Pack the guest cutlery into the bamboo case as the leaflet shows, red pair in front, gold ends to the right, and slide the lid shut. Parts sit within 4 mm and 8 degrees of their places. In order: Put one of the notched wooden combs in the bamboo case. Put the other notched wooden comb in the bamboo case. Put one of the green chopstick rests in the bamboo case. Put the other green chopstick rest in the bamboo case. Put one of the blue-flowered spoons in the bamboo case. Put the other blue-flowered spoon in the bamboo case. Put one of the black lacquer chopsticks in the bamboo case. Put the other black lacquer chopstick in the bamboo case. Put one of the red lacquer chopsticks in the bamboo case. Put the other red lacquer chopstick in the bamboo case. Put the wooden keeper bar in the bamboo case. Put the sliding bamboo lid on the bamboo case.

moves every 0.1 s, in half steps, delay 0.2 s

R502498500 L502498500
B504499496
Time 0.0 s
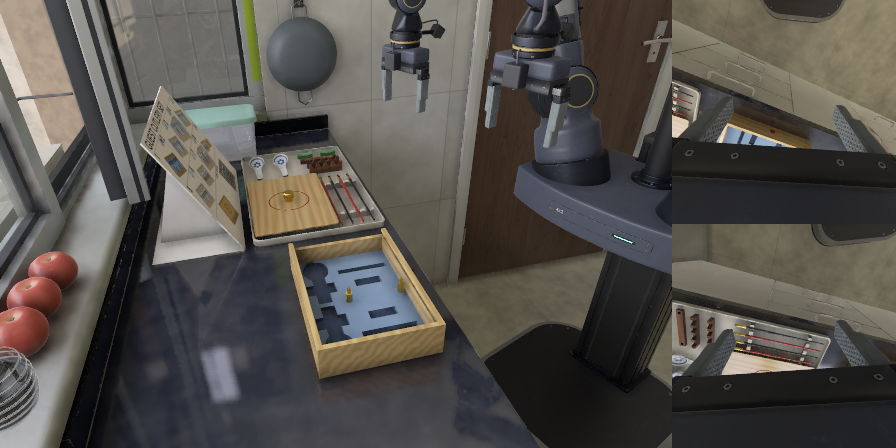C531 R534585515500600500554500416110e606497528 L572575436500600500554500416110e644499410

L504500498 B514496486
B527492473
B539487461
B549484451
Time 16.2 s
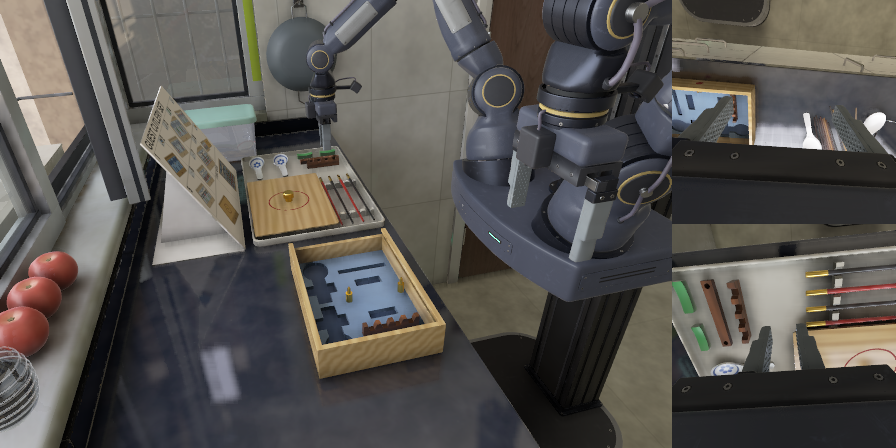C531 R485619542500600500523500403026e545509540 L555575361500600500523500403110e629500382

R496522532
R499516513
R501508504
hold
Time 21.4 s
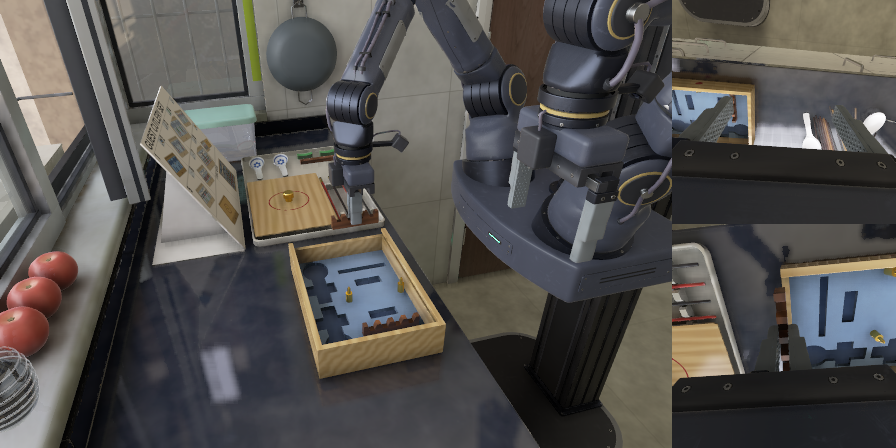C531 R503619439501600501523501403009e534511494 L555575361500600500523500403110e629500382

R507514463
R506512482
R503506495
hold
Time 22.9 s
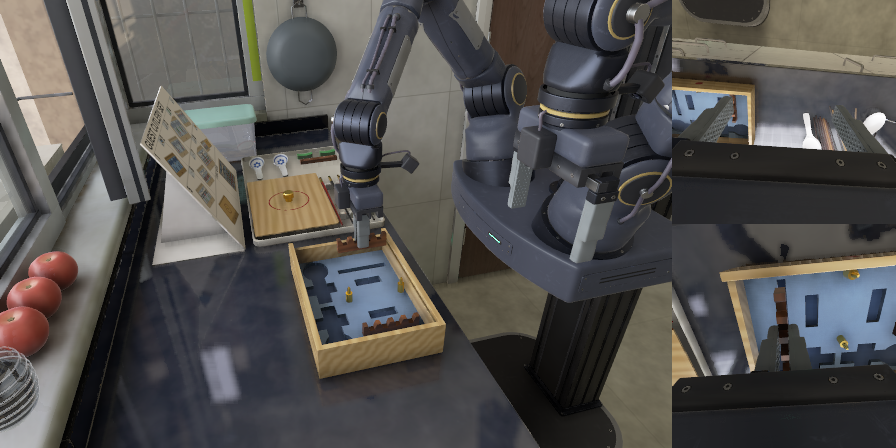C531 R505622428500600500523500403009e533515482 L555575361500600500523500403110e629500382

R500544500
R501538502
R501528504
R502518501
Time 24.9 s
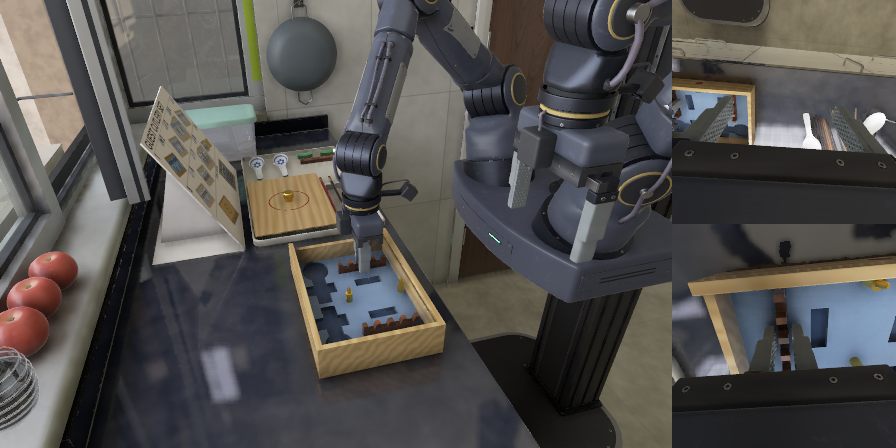C531 R505636427500600501523500403017e529522477 L555575361500600500523500403110e629500382

R496438518e512470538
R489440546e511466557
R482450581500500500515e511464574
R476466606e511468582
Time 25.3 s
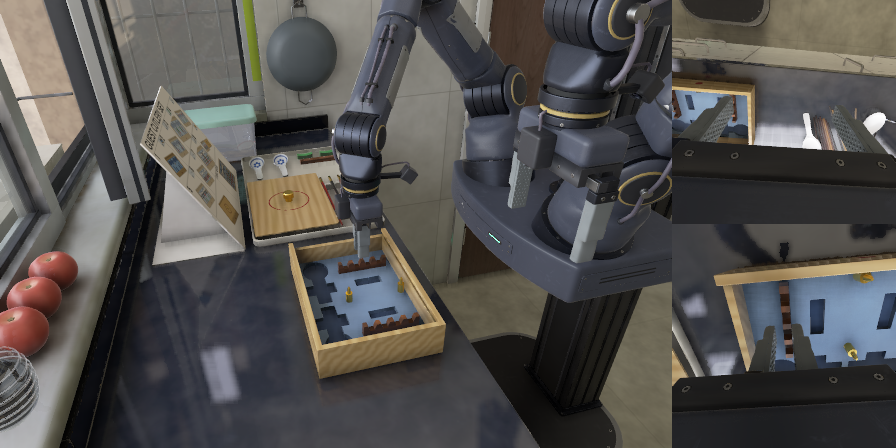C531 R504626429500600500523500403017e532517482 L555575361500600500523500403110e629500382

R473480617500502500500e509476582
R472492621
R472498621
R472500623
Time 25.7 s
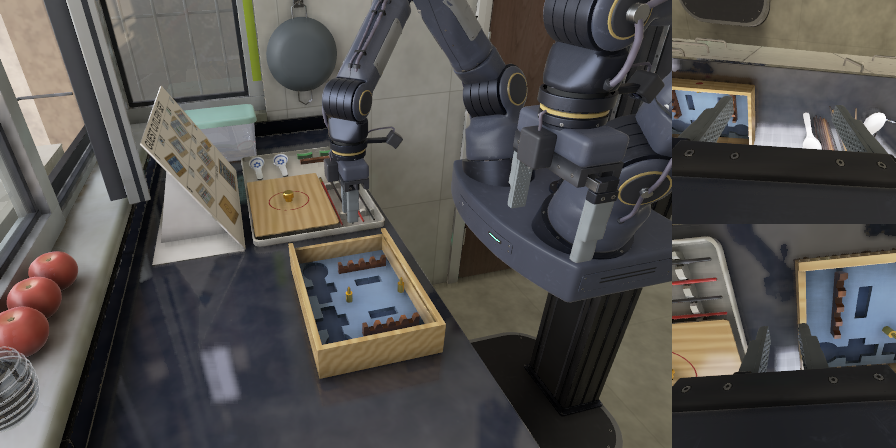C531 R499618450500600500522500403032e534510500 L555575361500600500523500403110e629500382

R472498621
R473498619
R472498623
R472498621
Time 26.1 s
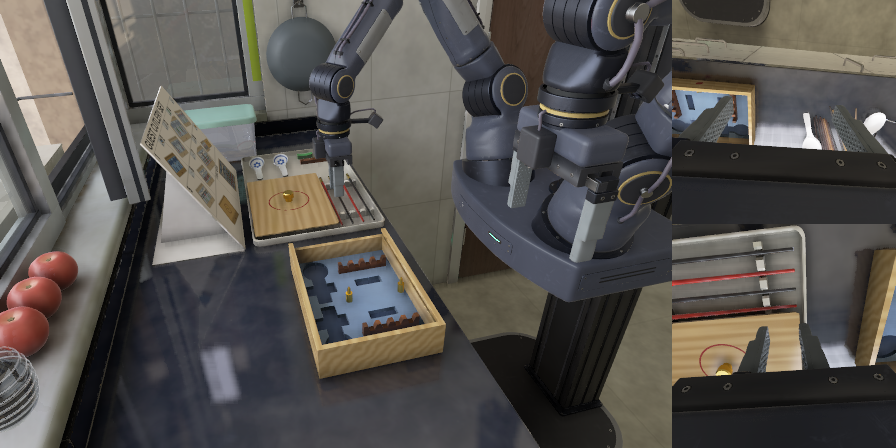C531 R492618476500600500522500402032e537507515 L555575361500600500523500403110e629500382

R471500619
R472500621500502500500
R472498621
R472498621
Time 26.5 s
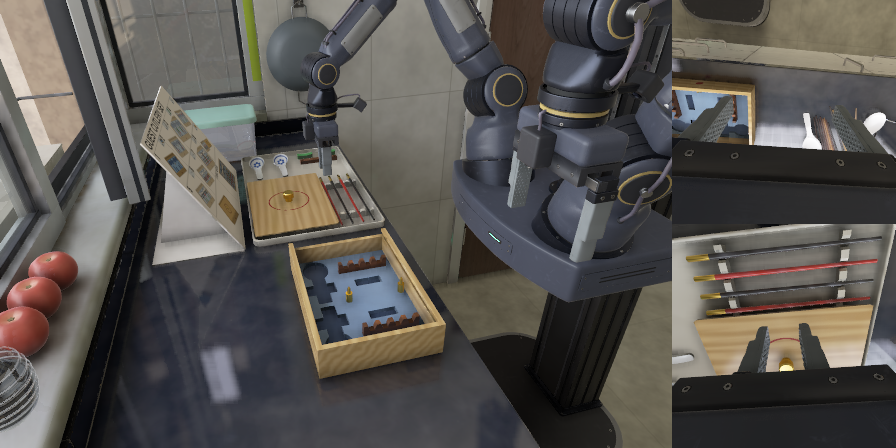C531 R485618506500600500522500402032e540508530 L555575361500600500523500403110e629500382

R474498621502502501500
R472498621
R472500621
R471502619
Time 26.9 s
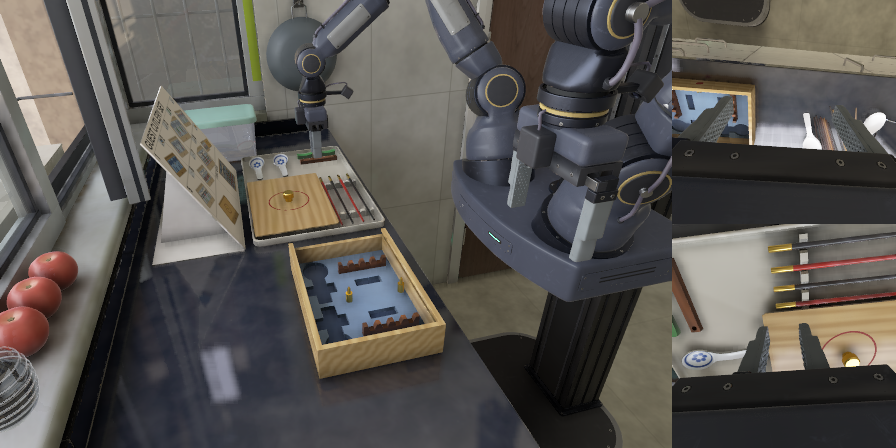C531 R479618530500600500521500402032e540510536 L555575361500600500523500403110e629500382

R473504617
R478510605
R480518590
R484526566
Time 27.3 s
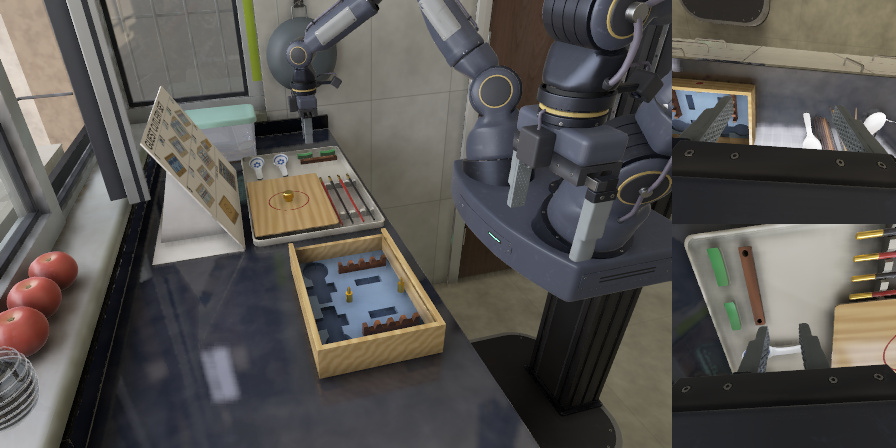C531 R473618556500600500521500402032e537516544 L555575361500600500523500403110e629500382

R489530546
R496526524
R501518510
R501508502
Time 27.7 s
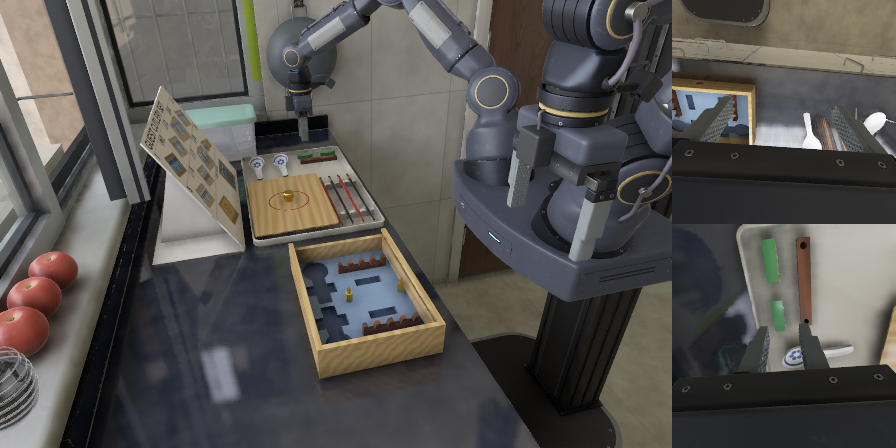C531 R469624572500600500521500402032e532524549 L555575361500600500523500403110e629500382

hold
hold
hold
hold
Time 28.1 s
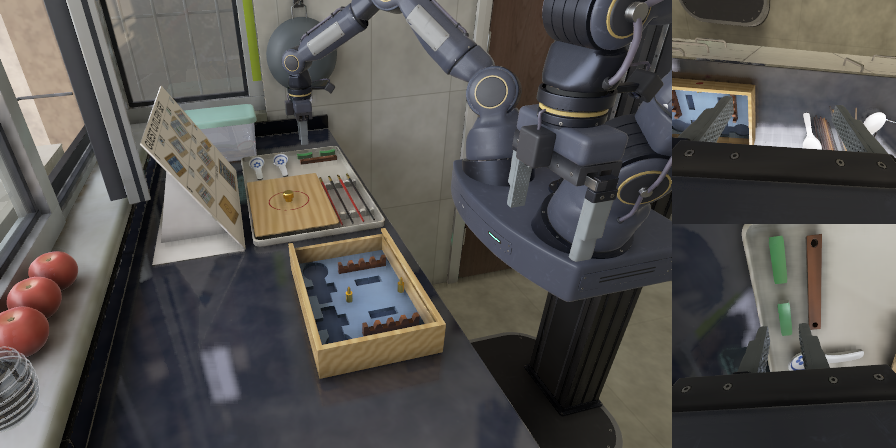C531 R468627573500600500521500402032e531526550 L555575361500600500523500403110e629500382

hold
R503498497
hold
R501498498
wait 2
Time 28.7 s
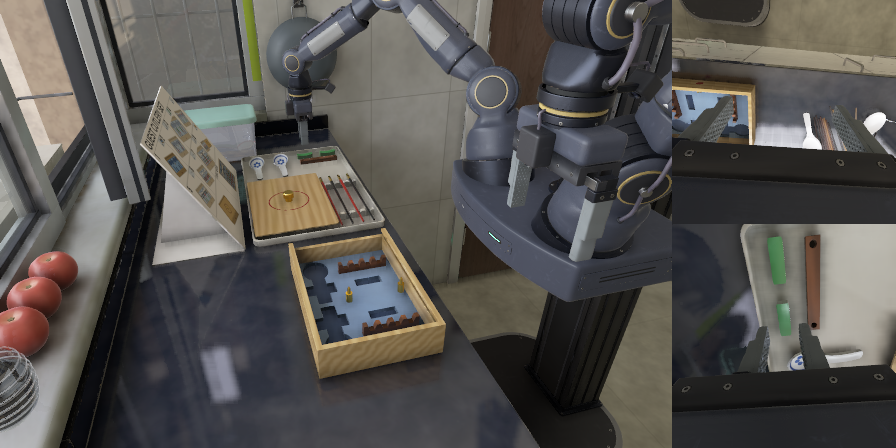C531 R469627573500600500520500402032e531526550 L555575361500600500523500403110e629500382

R502506499
R502516499500498500500
R502528499500496500500
R500534500500496500500
R502534499
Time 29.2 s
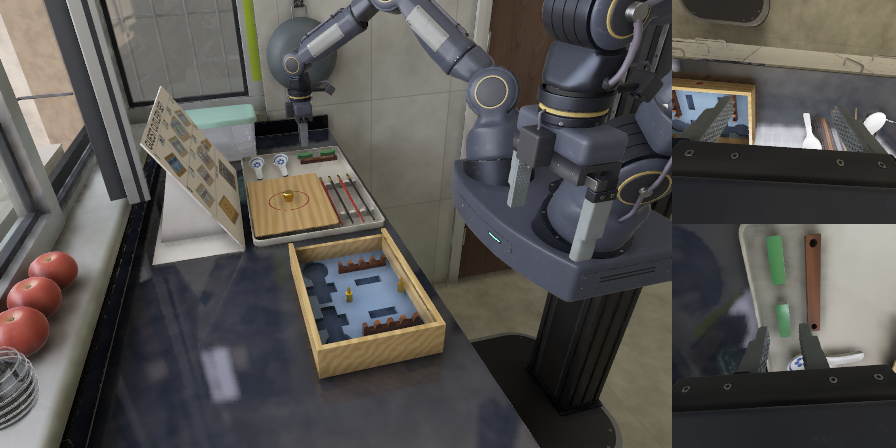C531 R469629572500600500521500402032e530527550 L555575361500600500523500403110e629500382

R502526499
R502516499
R502510499500500500468
R502504501
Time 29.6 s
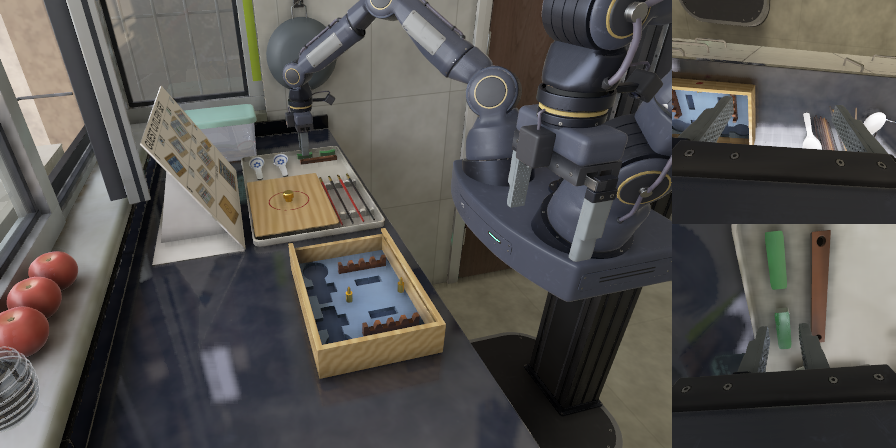C531 R468636572500600500523500403032e528531551 L555575361500600500523500403110e629500382

R502502499
hold
hold
hold
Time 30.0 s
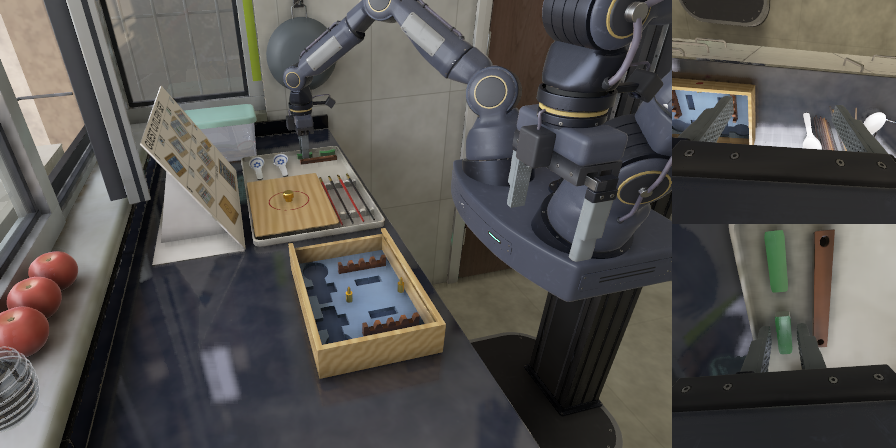C531 R469638572500600500523500403016e527532552 L555575361500600500523500403110e629500382

hold
hold
R502484499
R502468499
R501446498
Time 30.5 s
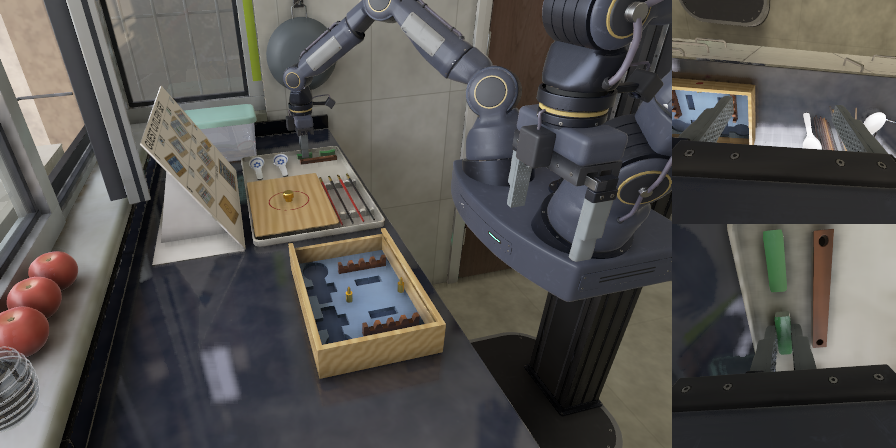C531 R469638572500600500523500403015e527532552 L555575361500600500523500403110e629500382

R505430488
R513428462
R519442429
R524460403
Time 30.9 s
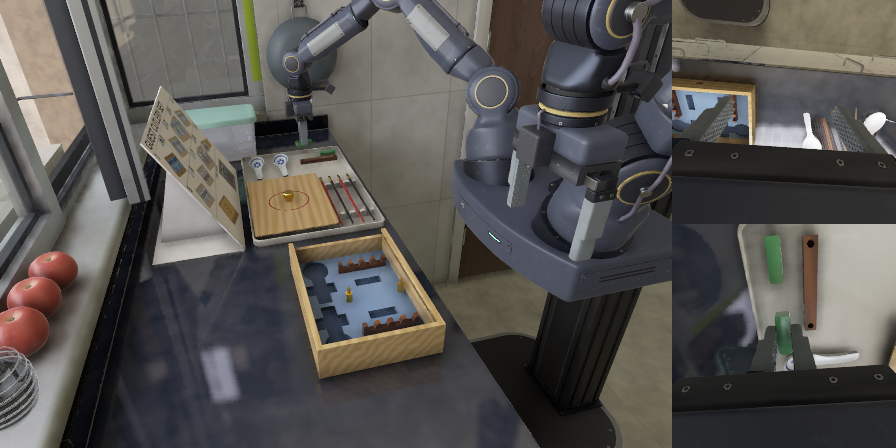C531 R469625571500600500523501403015e531526550 L555575361500600500523500403110e629500382

R530478387e527460468
R532490378
R532496376
R532498376
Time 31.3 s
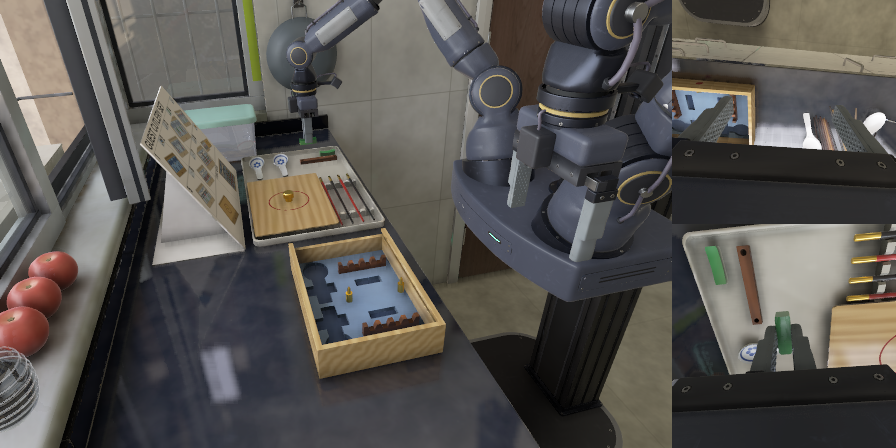C531 R475618545500600501523501403015e539513541 L555575361500600500523500403110e629500382

R532498376
R534498375
R532498378
R532498376
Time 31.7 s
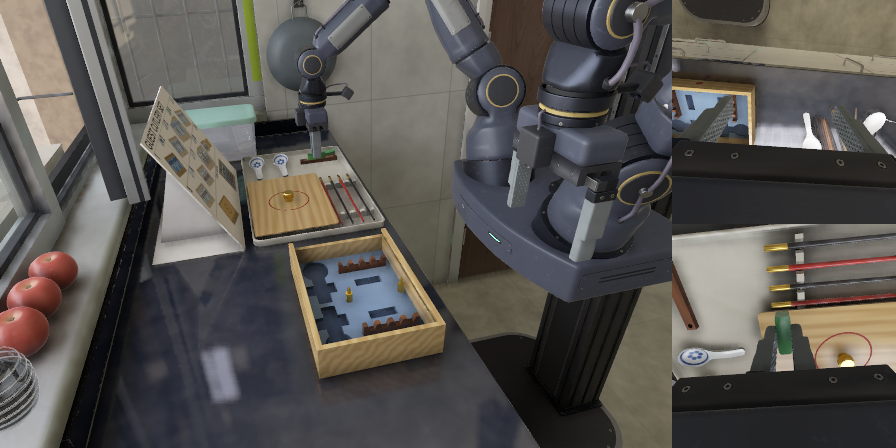C531 R481618521500600501523501403015e540510534 L555575361500600500523500403110e629500382

R530500378498500501500
R532500378
R532498378
R533498380
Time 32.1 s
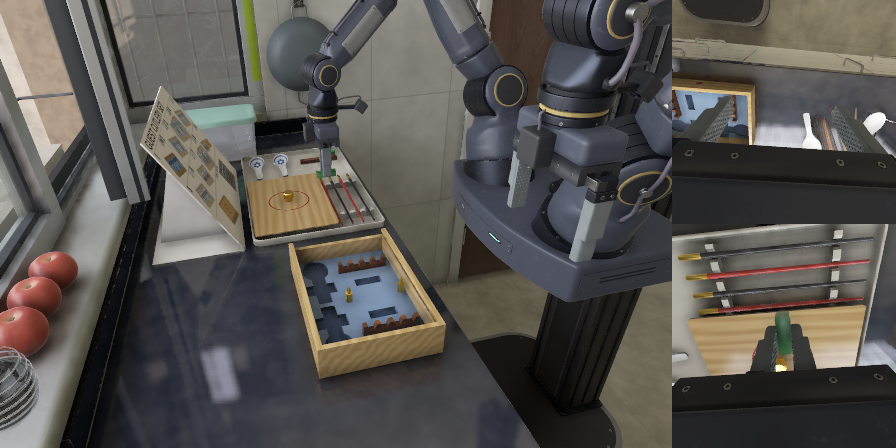C531 R488618494500600500523500403015e539507524 L555575361500600500523500403110e629500382

R530500378
R532500376
R532498376
R531498380
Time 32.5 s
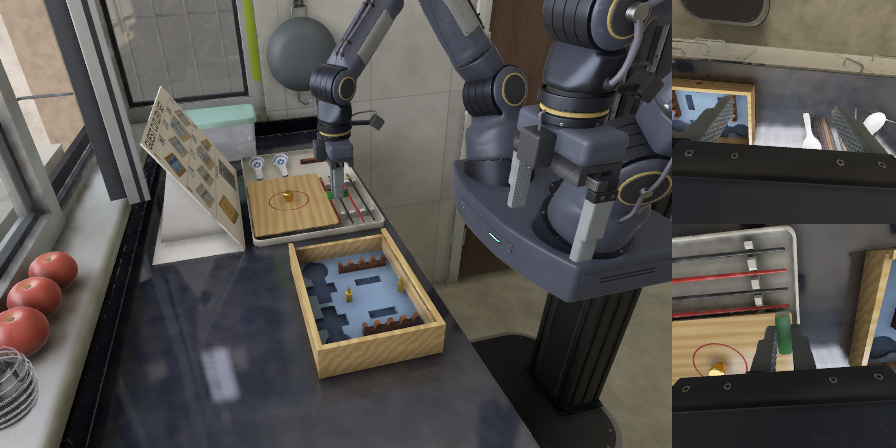C531 R495618466500600501523500403015e536508511 L555575361500600500523500403110e629500382

R531498380
R530500378e492524423
R533500380e494528423
R533500380
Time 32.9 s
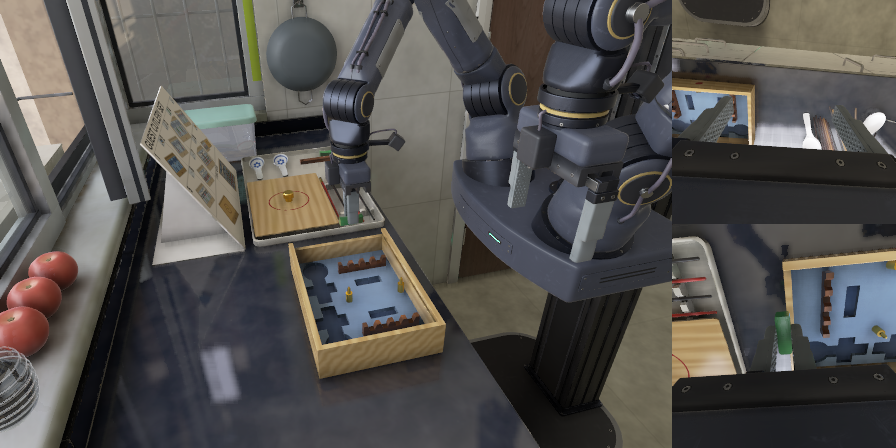C531 R501618439500600501523501403015e534511494 L555575361500600500523500403110e629500382

R531500380
R527502392
R525506405
R520510427
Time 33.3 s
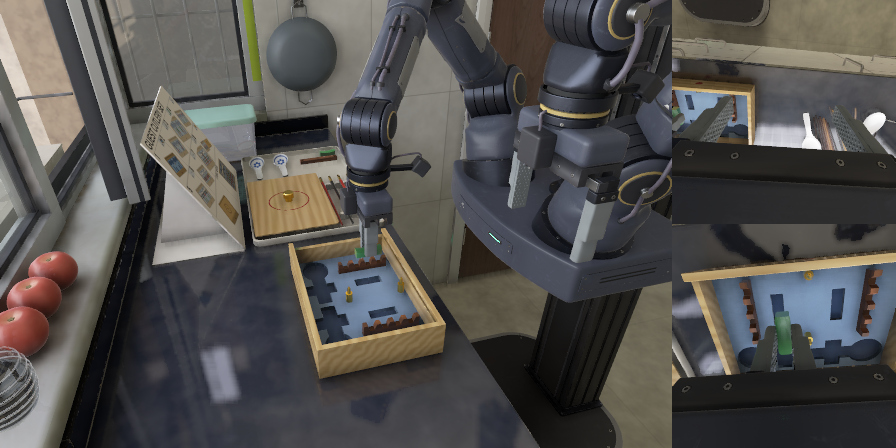C531 R508618412500600501523501403015e534518476 L555575361500600500523500403110e629500382

R516514444
R510514466
R505512486
R503506495
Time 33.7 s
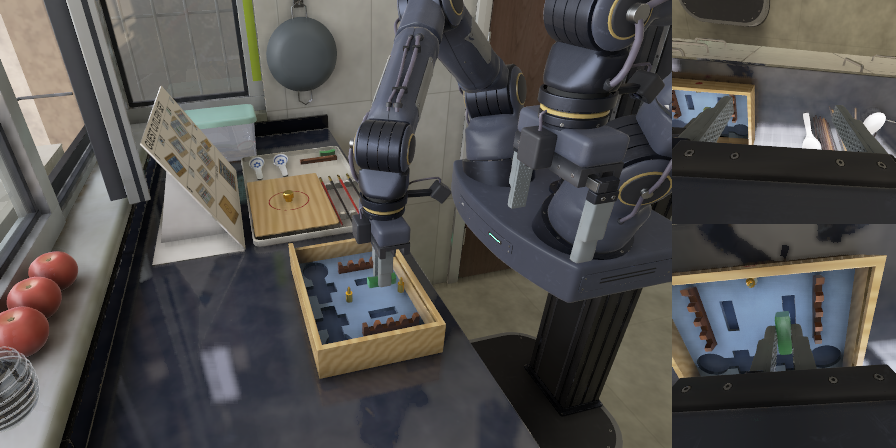C531 R512621397500600501523501403015e536525462 L555575361500600500523500403110e629500382

hold
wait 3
R501498504
R500500506
hold
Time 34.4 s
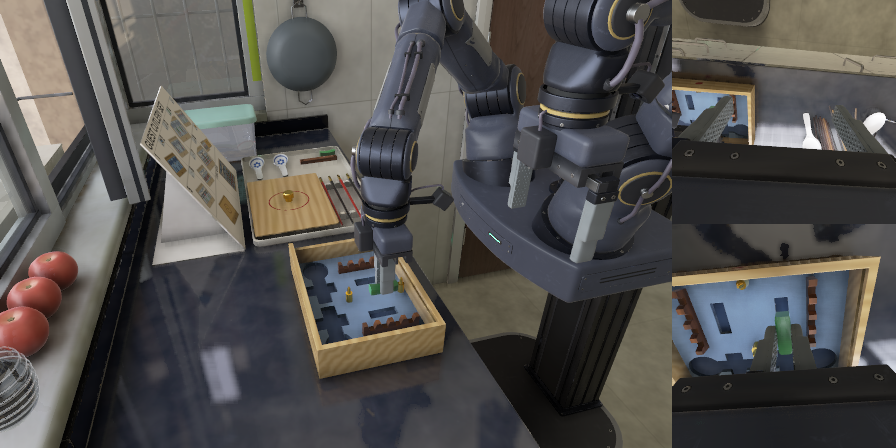C531 R512623395500600500523500403015e537527460 L555575361500600500523500403110e629500382

hold
hold
R502510501
R503526503
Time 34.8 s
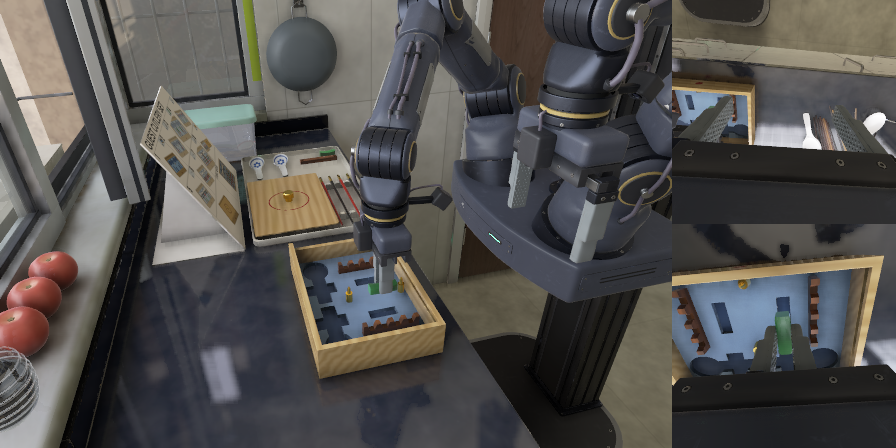C531 R512623396500600500523500403015e536527461 L555575361500600500523500403110e629500382

R503540503
R502544501
R502538501
R501528504
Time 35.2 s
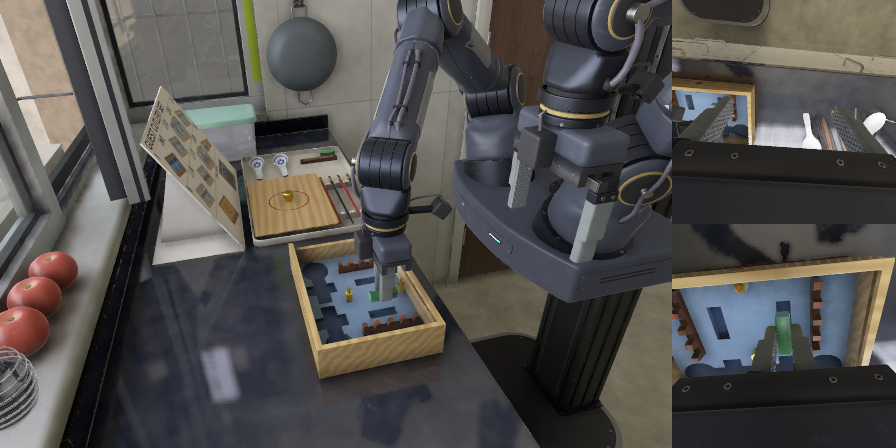C531 R512628396500600500523500403015e536529459 L555575361500600500523500403110e629500382

R501520504
R501514502
R501506502
hold
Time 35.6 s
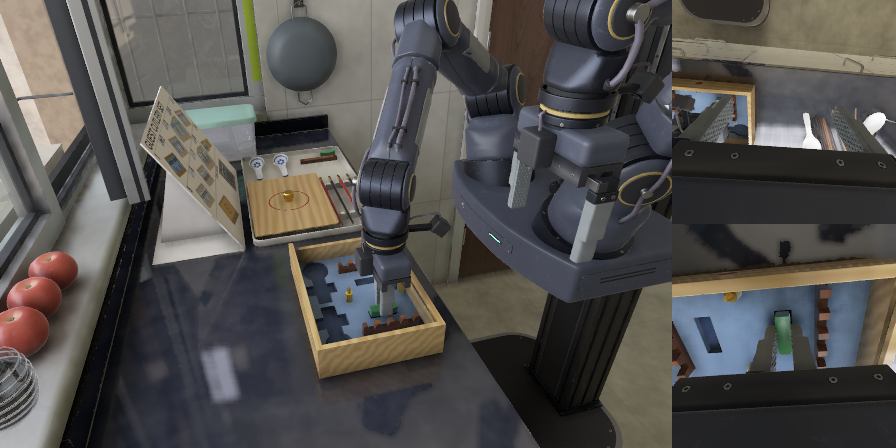C531 R512636396500600500523500403015e534533457 L555575361500600500523500403110e629500382

hold
hold
R502498501500500500510
R502498501500500500508
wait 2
